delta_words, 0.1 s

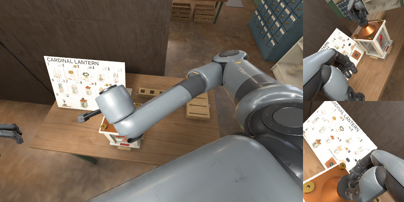R -131 467 269, -2 100 0, -27 -1 96, 16, tips 17 29 124, 25 61 124, 6 62 124, -13 42 56. L -434 426 110, 0 100 -1, -60 -1 -80, 45, tips 17 -16 123, 26 -77 125, 6 -77 125, -13 -40 66. Base. Head -23 57. Camera 1594, 0 84 54, 100 0 0

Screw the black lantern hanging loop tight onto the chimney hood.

R right 1 down 1 away 1 cw 7 tipright 1 close 15t502515496i499493498m500492497r500500500 L away 1 tipaway 0t500500500i501500500m500500500r500500500 B500500500
